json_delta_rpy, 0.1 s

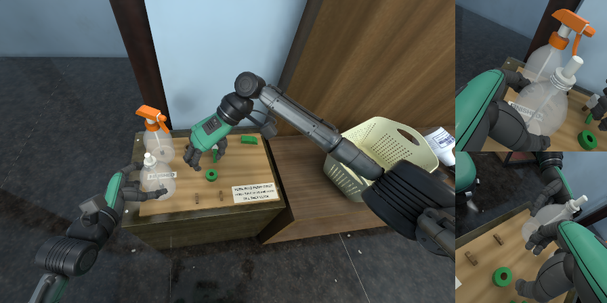R 579 -43 536, -1 1 -100, -36 93 1, 47, tips 15 16 124, 24 78 125, 6 78 125, -10 40 66, -21 39 60. L 552 98 509, 39 -75 -53, -88 -47 2, 70, tips 15 -5 125, 24 -90 125, 7 -90 125, -10 -42 56, -22 -42 51. Base. Head -10 25. Camera 307 -16 976, 55 -16 -82, -15 -98 9

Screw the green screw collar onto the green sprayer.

{"right": {"position": {"x": 0.0, "y": -3.4, "z": -11.6}, "rotation": {"roll": -0.1, "pitch": 0.0, "yaw": 3.7}}, "left": {"grip": 0.57}}
